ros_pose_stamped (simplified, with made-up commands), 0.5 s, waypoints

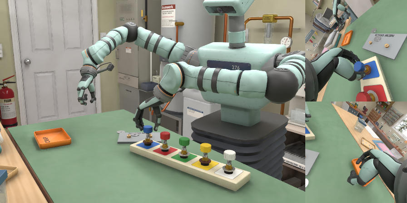R 528 -352 981, -5 17 -98, 96 29 0, 14, tips 15 20 90, 14 58 91, 5 36 63. L 496 -72 947, 0 2 -100, -41 91 2, 33, tips 13 -17 104, 21 -62 105, 6 -62 105. Base. Camera 1191 576 1263, -72 -65 -23, -67 74 0
right_pose: {position: {x: 0.5280, y: -0.3520, z: 0.9812}, orientation: {x: -0.594, y: -0.800, z: -0.054, w: 0.071}}
right_gripper: {position: 0.0144}
right_thumb: {thumb_x: 0.0146, thumb_y: 0.0204, thumb_z: 0.0903}
right_index: {index_x: 0.0142, index_y: 0.0584, index_z: 0.0913}
right_middle: {middle_x: 0.0053, middle_y: 0.0365, middle_z: 0.0628}
left_pose: {position: {x: 0.4962, y: -0.0723, z: 0.9469}, orientation: {x: -0.212, y: 0.977, z: 0.009, w: 0.003}}
left_gripper: {position: 0.0326}
left_thumb: {thumb_x: 0.0132, thumb_y: -0.0167, thumb_z: 0.1040}
left_index: {index_x: 0.0206, index_y: -0.0616, index_z: 0.1050}
left_middle: {middle_x: 0.0056, middle_y: -0.0621, middle_z: 0.1051}
base: {forward: 0.0000, left: 0.0000, turn_left: 0.000}

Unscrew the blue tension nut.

right_pose: {position: {x: 0.5283, y: -0.3520, z: 0.9810}, orientation: {x: -0.594, y: -0.800, z: -0.053, w: 0.070}}
right_gripper: {position: 0.0142}
right_thumb: {thumb_x: 0.0148, thumb_y: 0.0203, thumb_z: 0.0903}
right_index: {index_x: 0.0139, index_y: 0.0583, index_z: 0.0914}
right_middle: {middle_x: 0.0053, middle_y: 0.0364, middle_z: 0.0623}
left_pose: {position: {x: 0.4976, y: -0.0731, z: 0.9475}, orientation: {x: 0.301, y: 0.953, z: 0.005, w: -0.001}}
left_gripper: {position: 0.0329}
left_thumb: {thumb_x: 0.0130, thumb_y: -0.0165, thumb_z: 0.1040}
left_index: {index_x: 0.0206, index_y: -0.0615, index_z: 0.1050}
left_middle: {middle_x: 0.0055, middle_y: -0.0622, middle_z: 0.1051}
base: {forward: 0.0000, left: -0.0002, turn_left: 0.000}
